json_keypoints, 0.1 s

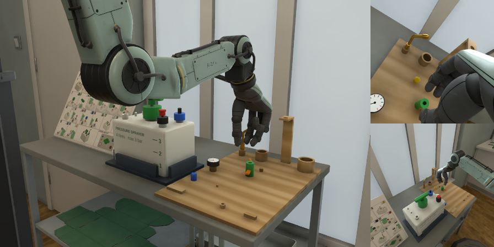R 401 423 118, -12 -11 -99, 69 71 -17, 34, tips 19 30 149, 31 82 150, 8 83 150, -13 49 79. Base. Camera 301 -458 385, -7 97 -24, 100 7 -1
{"arm": {"points": [416.0, 436.8, 236.6, 382.7, 404.4, 122.8, 419.4, 442.2, 113.8], "thumb": [19.3, 30.0, 148.8], "index": [30.7, 82.5, 150.2], "middle": [8.0, 82.8, 150.1], "ring": [-13.5, 48.7, 79.5]}, "base": [0.0, 0.0, 0.000]}

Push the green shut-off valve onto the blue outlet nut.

{"arm": {"points": [433.7, 433.2, 203.5, 401.4, 399.3, 89.8, 437.8, 437.9, 80.6], "thumb": [19.2, 29.5, 148.8], "index": [30.7, 82.4, 150.2], "middle": [8.0, 82.7, 150.2], "ring": [-13.9, 48.6, 79.7]}}
